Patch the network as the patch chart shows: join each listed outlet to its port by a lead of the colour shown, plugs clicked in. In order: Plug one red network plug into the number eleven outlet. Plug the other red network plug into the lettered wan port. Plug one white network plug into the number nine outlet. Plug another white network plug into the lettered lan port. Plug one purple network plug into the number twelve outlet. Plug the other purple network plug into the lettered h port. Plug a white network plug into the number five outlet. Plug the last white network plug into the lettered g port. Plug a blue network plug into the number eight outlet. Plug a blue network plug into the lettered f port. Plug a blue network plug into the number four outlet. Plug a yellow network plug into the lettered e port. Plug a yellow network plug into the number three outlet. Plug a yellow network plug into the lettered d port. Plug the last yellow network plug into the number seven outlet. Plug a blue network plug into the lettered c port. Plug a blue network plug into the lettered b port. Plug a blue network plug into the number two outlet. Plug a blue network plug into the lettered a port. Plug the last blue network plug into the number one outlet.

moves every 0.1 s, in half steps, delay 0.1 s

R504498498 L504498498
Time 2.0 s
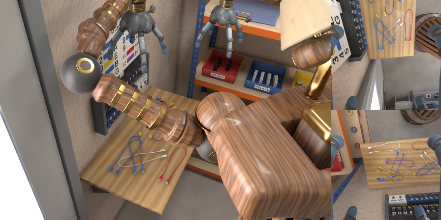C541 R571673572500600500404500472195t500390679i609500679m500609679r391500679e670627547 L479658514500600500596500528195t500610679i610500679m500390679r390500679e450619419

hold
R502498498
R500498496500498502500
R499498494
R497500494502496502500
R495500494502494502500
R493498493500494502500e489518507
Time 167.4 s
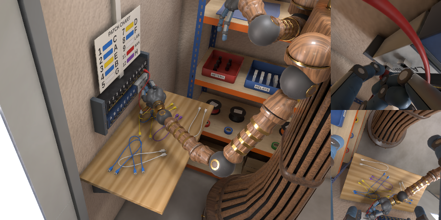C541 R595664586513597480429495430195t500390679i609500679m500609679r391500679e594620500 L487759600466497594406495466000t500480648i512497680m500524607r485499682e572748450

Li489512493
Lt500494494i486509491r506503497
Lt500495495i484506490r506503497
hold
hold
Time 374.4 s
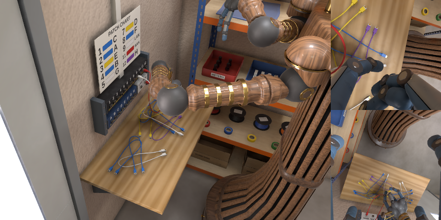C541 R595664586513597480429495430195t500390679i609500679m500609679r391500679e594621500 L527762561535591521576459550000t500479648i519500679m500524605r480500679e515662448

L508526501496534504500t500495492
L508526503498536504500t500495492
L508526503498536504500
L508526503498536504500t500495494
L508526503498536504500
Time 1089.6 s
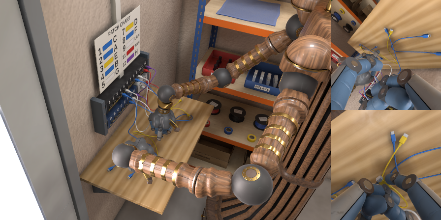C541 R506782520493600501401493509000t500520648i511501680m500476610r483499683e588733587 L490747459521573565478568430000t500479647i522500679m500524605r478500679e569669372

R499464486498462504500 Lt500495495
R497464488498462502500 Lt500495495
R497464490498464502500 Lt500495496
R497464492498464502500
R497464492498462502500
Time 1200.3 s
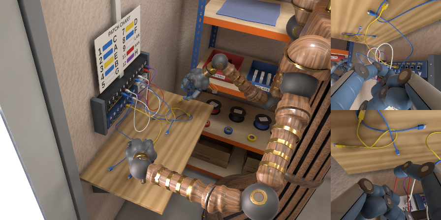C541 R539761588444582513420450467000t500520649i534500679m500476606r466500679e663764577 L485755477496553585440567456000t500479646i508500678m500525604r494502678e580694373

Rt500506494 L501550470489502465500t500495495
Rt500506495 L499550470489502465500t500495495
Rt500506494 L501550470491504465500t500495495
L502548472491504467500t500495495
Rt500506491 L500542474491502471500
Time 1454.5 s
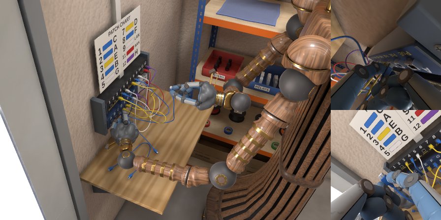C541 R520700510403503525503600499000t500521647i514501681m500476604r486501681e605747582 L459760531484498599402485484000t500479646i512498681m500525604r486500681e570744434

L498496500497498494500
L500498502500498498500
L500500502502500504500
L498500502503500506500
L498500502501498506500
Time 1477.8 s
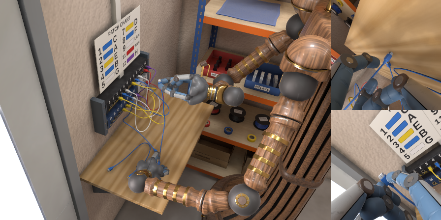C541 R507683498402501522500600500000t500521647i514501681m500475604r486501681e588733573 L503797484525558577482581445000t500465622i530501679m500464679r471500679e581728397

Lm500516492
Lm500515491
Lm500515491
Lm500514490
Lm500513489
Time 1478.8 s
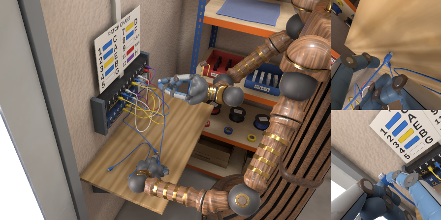C541 R507683498402501522500600500000t500521647i514501681m500475604r486501681e588733573 L503797484525558577482581445000t500466620i530501679m500501656r471500679e581728397

Li492500500m500511488r508500500
Li495500499r505500499
Lm500510489
Li498500500m500510491
Lt500500502
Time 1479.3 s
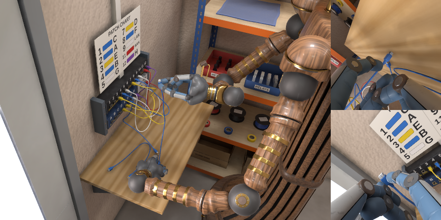C541 R507683498402501522500600500000t500521646i514501681m500476605r486501681e588733573 L503797484525558577482581445000t500466619i521500679m500504652r479500679e581728397

hold
Lm500509492
Lm500509492
Lm500509492
Lt500498504
Lm500509492
Lt500499504
L505502506
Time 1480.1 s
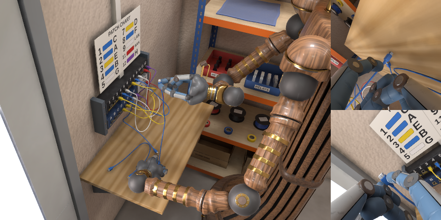C541 R507683498402501522500600500000t500521646i514501681m500476605r486501681e588733573 L503797484525558577482581445000t500467618i520500679m500506650r480500679e581728397

L507506509498500500500t500499502
L508512517
L508516523498498500500t500499502
L510518525
L512518525t500499503
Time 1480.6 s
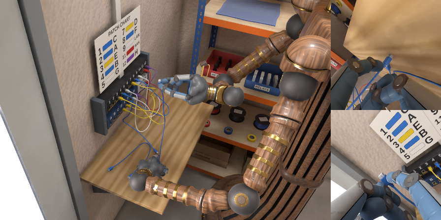C541 R507683498402501522500600500000t500521647i514501681m500476604r486501681e588733573 L504800487525559577483581443000t500467618i520500679m500506650r480500679e581730399

L510518525498498502500t500499504
L510516523m500509492e503514516
L510512519e501512514
L505508514e497508510
L503504506t500499502
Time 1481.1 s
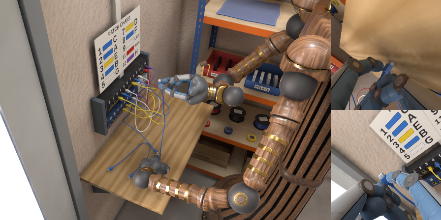C541 R507683498402501522500600500000t500521646i514501681m500476605r486501681e588733573 L506805493524560577483580443000t500467618i520500679m500506650r480500679e583733402

L502500502
hold
hold
L504498504t500499503
Lt500499504m500509492
L502498504
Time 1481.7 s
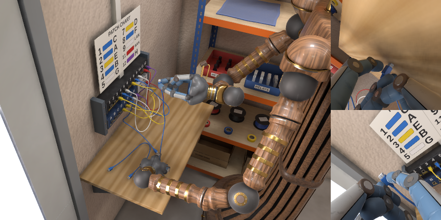C541 R507683498402500522500600500000t500521647i514501681m500476604r486501681e588733573 L506806494523560577483580443000t500467617i520500679m500506649r480500679e583733402

L502498504498498500500
L502498504
Lt500499502
hold
hold
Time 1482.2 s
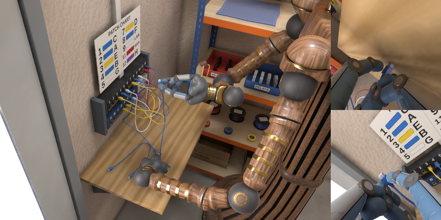C541 R507683498402501522500600500000t500521646i514501681m500476605r486501681e588733573 L506806495523561576483580442000t500467618i520500679m500506649r480500679e583733402

Lt500499503
L502498500500502502500m500509492
Lt500498504
hold
L502496500498500500500
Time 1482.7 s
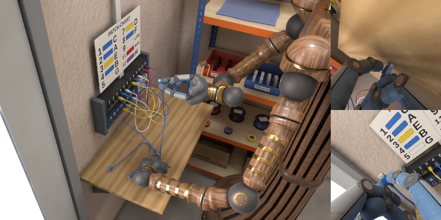C541 R507683498402501522500600500000t500521647i514501681m500476604r486501681e588733573 L506806495523561576482580442000t500467617i520500679m500507649r480500679e583733402

hold
Lt500499503
Lt500499502
hold
Lt500499503
Lt500499504i492500500r508500500
Li492500499r508500499
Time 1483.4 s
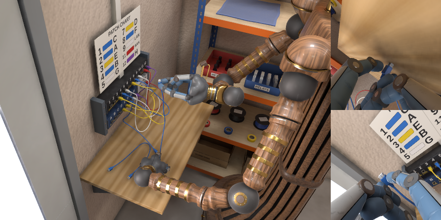C541 R507683498402501522500600500000t500521647i514501681m500476605r486501681e588733573 L506806495523561576482579441000t500467617i520500679m500507649r480500679e582733402

Li492500499r508500499
Lt500499505i495500500r506500500
Li492500499r508500499
Lt500499503
Lt500499502i490501496r509500497
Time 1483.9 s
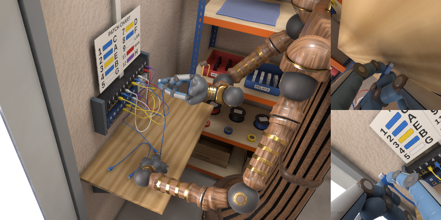C541 R507683498402501522500600500000t500521647i514501681m500475604r486501681e588733573 L506806495523561576482579441000t500467618i514500681m500506650r487500681e582733402

Li486501493r512500495
Lt500499503i485502492r514501492
Lt500499504r514502492
hold
hold
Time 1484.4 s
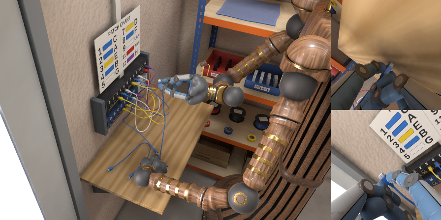C541 R507683498402501522500600500000t500521647i514501681m500476605r486501681e588733573 L506806494523561576482579441000t500467617i513500682m500507649r488500681e582733402

R506502503
R510508505
R515514507
R519520508500502498500
R523528510
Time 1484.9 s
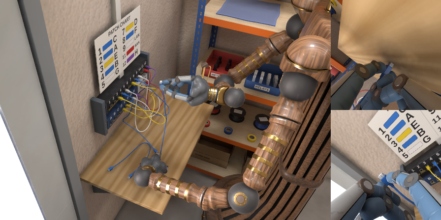C541 R508685499402501522500600500000t500521647i514501681m500475604r486501681e590735574 L506806494523561576482579442000t500467617i513500682m500507649r488500681e582733402

R525534510500502498500
R527536512
R525532514498504500500
R523528512498504498500
R519524508
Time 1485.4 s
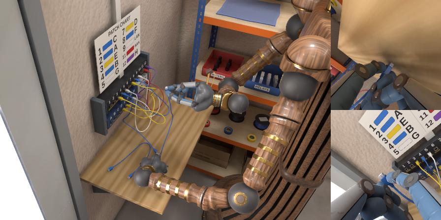C541 R515695502403502524502600499000t500521647i514501681m500476605r486501681e597741576 L506806495523561576482579441000t500467617i513500682m500507649r488500681e582733402

R515518507
R510510505500502500500
R506504503
hold
hold
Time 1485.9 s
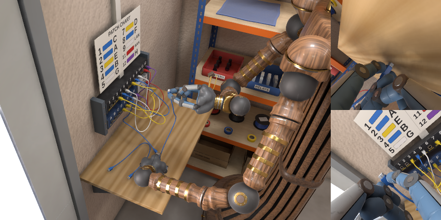C541 R517699503403503525503600499000t500521647i514501681m500476604r486501681e600744577 L506806495523561576482579442000t500467617i513500682m500507649r488500681e582733402

R504498502
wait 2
L502494500500500502500
L502484500502500504500
L500472498504500504500
L498460496507500505500
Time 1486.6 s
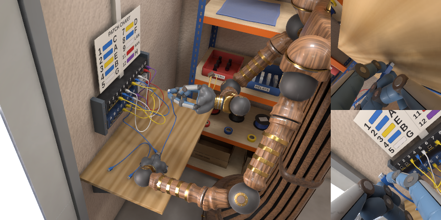C541 R517699503403503526503600499000t500521647i514501681m500476604r486501681e600744577 L506804494522561576481579442000t500467617i514501682m500507649r488501681e583733401

L495448494509498507500
L496438496509500511500
L494430497507500513500
L490426499507500515500e511494487
L490426499508502517500e511496489
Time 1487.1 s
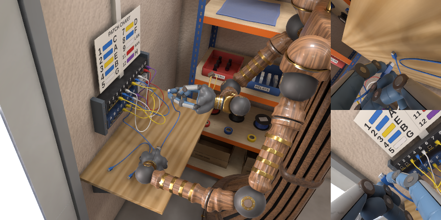C541 R517699503403503526503600499000t500521646i514501681m500476605r486501681e600744577 L504789493517557580474581447000t500467617i514501682m500507649r488501681e587731396

L490428501508502519500e507494489
L486434501508502521500e507496493
L482444504508502523500
L479458508508502527500
L477468510509504531500
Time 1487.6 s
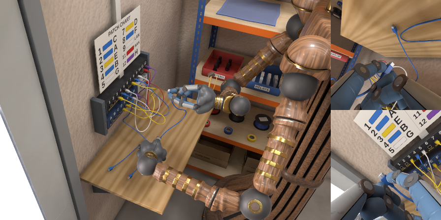C541 R517699503403503526503600499000t500521647i514501681m500476604r486501681e600744577 L499771493507555583458577453000t500467617i514501682m500507649r488501681e590729394

L475476510509504533500
L473480510509502533500
L473482512509502533500
L473482512509502535500
L473482512509502535500
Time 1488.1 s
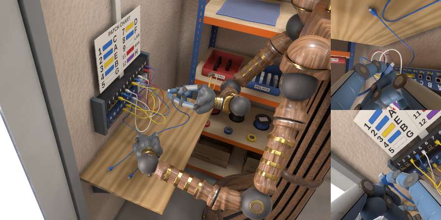C541 R517699503403503526503600499000t500521646i514501681m500476605r486501681e600744577 L491764496494548588434564461000t500467617i514501682m500507649r488501681e592733397

L473484512509500535500
L477488514511498535500e517536539
L479490516511496533500e522540542
L479492516511494533500e522538544
L481494516511492533500
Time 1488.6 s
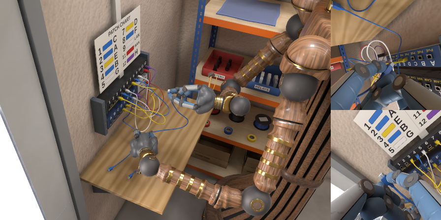C541 R517699503403503526503600499000t500521647i514501681m500476604r486501681e600744577 L483761499482536591417544466000t500467617i514501682m500507649r488501681e596742405

L481496516511492533500
L481496518511492533500
L481496518511492531500
L480496520511492529500
L474496524508492525500
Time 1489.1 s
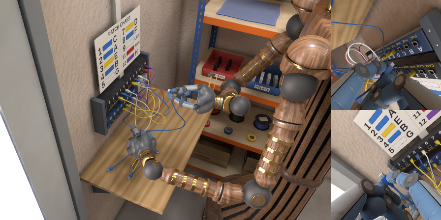C541 R517699503403503526503600499000t500521646i514501681m500476605r486501681e600744577 L476759504466517592409517463000t500467617i514501682m500507649r488501681e602751419

L473498531508494519500
L469498535507496515500
L467498537505496512500
L471498539505494508500
L477498540505496506500
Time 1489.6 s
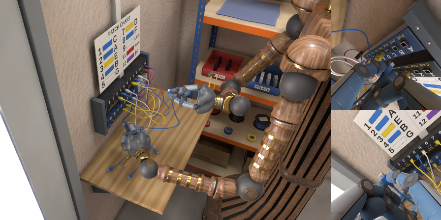C541 R517699503403503526503600499000t500521647i514501681m500476604r486501681e600744577 L466758512460503592409504460000t500467617i514501682m500507649r488501681e597754428

L484498542502496504500
L489500539502496502500
L499500536502498502500
L503500534
L507500532
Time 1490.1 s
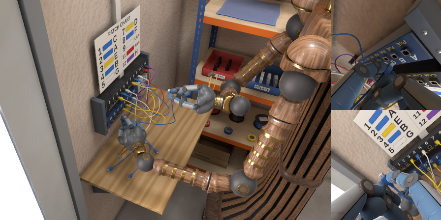C541 R517699503403503526503600499000t500521646i514501681m500476605r486501681e600744577 L461759523458499591409502458000t500467617i514501682m500507649r488501681e593754433

L506500528
L506498524
L506498520
L505500514
L505500508
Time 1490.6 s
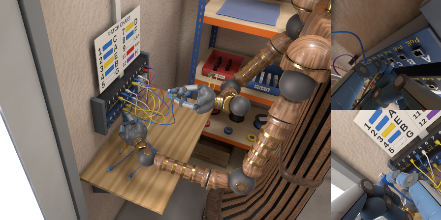C541 R517699503403503526503600499000t500521647i514501681m500476604r486501681e600744577 L462759530457499591409501458000t500467617i514501682m500507649r488501681e592755435

L504498504
hold
hold
hold
L502498502500502502500
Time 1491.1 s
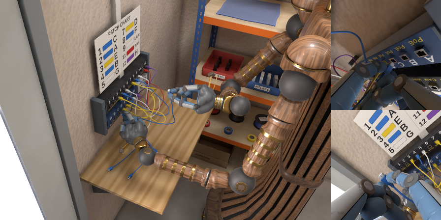C541 R517699503403503526503600499000t500521646i514501681m500476605r486501681e600744577 L462759531457499590410501457000t500467617i514501682m500507649r488501681e592755436

L500498502500504502500
L498498502
L498498502500502502500
hold
hold
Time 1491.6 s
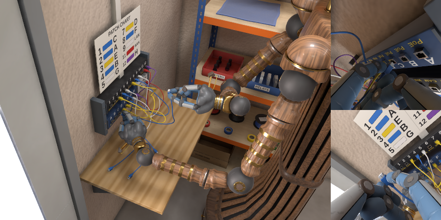C541 R517699503403503526503600499000t500521647i514501681m500476604r486501681e600744577 L462760531459499591409501459000t500467617i514501682m500507649r488501681e590754435

hold
hold
hold
L502494502497502490500
L502490502496502480500
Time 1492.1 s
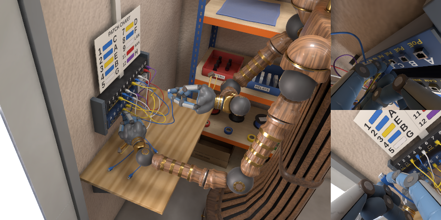C541 R517699503403503526503600499000t500521646i514501681m500476605r486501681e600744577 L462760531460498591409500460000t500467617i514501682m500507649r488501681e590754435

L500492500496500482500
L500494502497500486500
L500494504
hold
hold
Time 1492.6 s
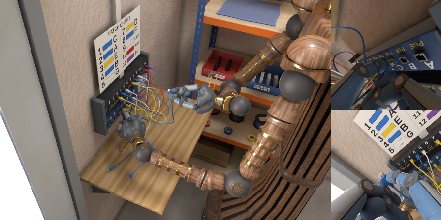C541 R517699503403503526503600499000t500521647i514501681m500476604r486501681e600744577 L461758531461506592409512460000t500467617i514501682m500507649r488501681e587751430

L502496502
L502496502500500502500
L502496504500500504500
L505498506503500506500
L505500506503500508500
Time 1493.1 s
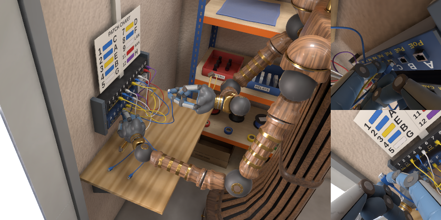C541 R517699503403503526503600499000t500521646i514501681m500476605r486501681e600744577 L461758531461506592409511460000t500467617i514501682m500507649r488501681e586751430

hold
hold
L502496502500502500500
L502496500500504502500
L502498500501508506500
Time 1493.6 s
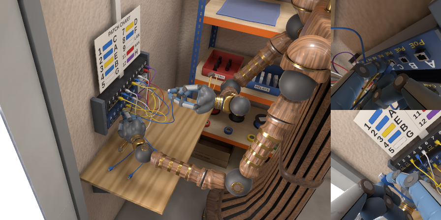C541 R517699503403503526503600499000t500521647i514501681m500476604r486501681e600744577 L461758532461503592408508461000t500467616i514501682m500507649r488502681e587752432

L500500500501510512500
L500502500503510514500
L500502500503512512500
L498502498503516510500
L496500496503518506500
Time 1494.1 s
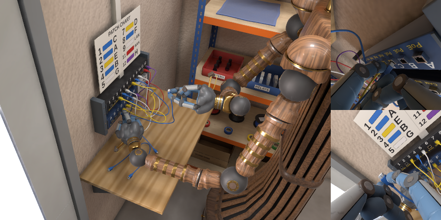C541 R517699503403503526503600499000t500521646i514501681m500476605r486501681e600744577 L461759531470498595405500470000t500467617i514501682m500507649r488502681e582750433

L496498498500516502500
L498496498498514496500
L498494498495510490500
L498492500495504488500
L500498502500500502500
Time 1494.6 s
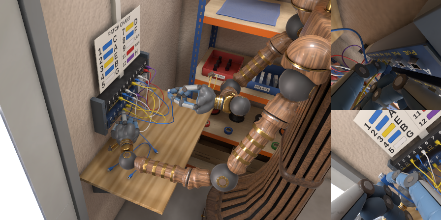C541 R517699503403503526503600499000t500521647i514501681m500476604r486501681e600744577 L460759530483499599401501483000t500467617i513500682m500507649r488501681e571744431

L502504502505498514500
L502502502500496504500
L500496502495498490500
L500496502498500496500
L500500502503498508500
